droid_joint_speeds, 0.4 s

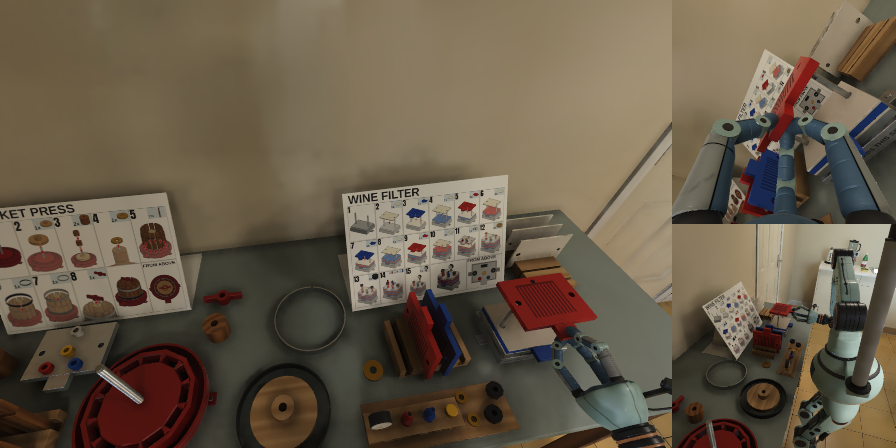R joints 81 57 137 96 101 -12, 262 -284 993, 100 0 6, 6 3 -100, 5, tips 0 -15 145, 6 6 142, -4 7 143. Torso joints 304. Base. Head -9 44. Camera 52 197 1561, 71 -11 -69, -15 -99 0

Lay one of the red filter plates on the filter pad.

[-0.01, 0.08, -0.04, 0.00, 0.01, -0.03, 0.83, 0.000, 0.000, 0.000, 0.000, 0.000, 0.000, 0.000, 0.000, 0.000, 0.000, 0.000, 0.000, 0.000, 0.00, 0.00]
